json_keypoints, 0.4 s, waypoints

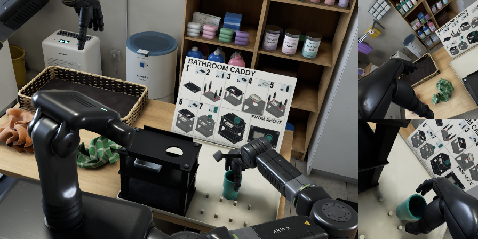R 542 -278 87, 0 0 -100, 94 35 0, 76, tips 15 1 124, 23 92 126, 6 93 125, -10 40 66, -21 39 60. L 490 152 524, 0 0 -100, -100 0 0, 96, tips 15 12 123, 21 -106 124, 4 -106 125, -13 -107 122, -28 -104 102. Base. Camera -421 -273 996, 79 15 -59, 23 -97 6
{"right": {"points": [542.7, -278.3, 207.4, 497.3, -294.9, 87.5, 587.4, -261.6, 87.4], "thumb": [14.9, 1.1, 124.3], "index": [23.5, 91.7, 125.6], "middle": [6.1, 92.6, 125.1], "ring": [-10.0, 40.3, 66.1], "little": [-21.4, 39.1, 59.8]}, "left": {"points": [489.2, 152.3, 644.2, 431.5, 152.2, 524.1, 547.5, 152.3, 524.4], "thumb": [15.1, 12.0, 123.1], "index": [21.1, -105.7, 124.2], "middle": [4.0, -106.2, 125.3], "ring": [-12.5, -106.9, 121.5], "little": [-28.1, -104.4, 102.2]}, "base": [0.0, 0.0, 0.000]}

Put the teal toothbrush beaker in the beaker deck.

{"right": {"points": [542.4, -278.3, 196.8, 496.8, -294.9, 76.9, 587.3, -261.5, 76.7], "thumb": [14.9, 0.8, 124.3], "index": [23.5, 91.8, 125.6], "middle": [6.1, 92.8, 125.3], "ring": [-10.2, 40.5, 66.3], "little": [-21.1, 38.7, 60.1]}, "left": {"points": [489.6, 152.3, 644.2, 431.3, 152.3, 524.4, 547.3, 152.4, 524.1]}, "base": [0.0, 0.2, 0.000]}
